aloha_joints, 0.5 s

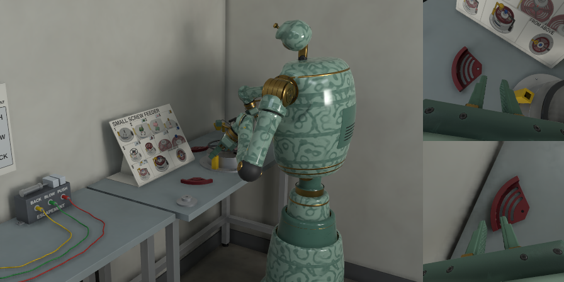R joints 71 40 -69 43 102 -124 8, 502 -500 58, -36 -26 -89, -59 81 0, 26. L joints 11 30 -43 140 33 -133 -65, 380 208 102, 63 25 -73, 38 -92 1, 26. Torso joints 339. Base. Camera -705 1923 784, 51 -81 -29, -84 -54 0
[0.191, 0.518, -0.753, 2.439, 0.571, -2.328, -1.141, 0.23, 1.231, 0.701, -1.210, 0.750, 1.785, -2.160, 0.143, 0.24, 0.339, 0.000, 0.000, 0.000]

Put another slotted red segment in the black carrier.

[0.065, 0.828, -0.596, 2.382, 0.605, -2.046, -1.039, 0.23, 1.232, 0.703, -1.210, 0.752, 1.786, -2.161, 0.144, 0.24, 0.338, 0.000, 0.000, 0.000]
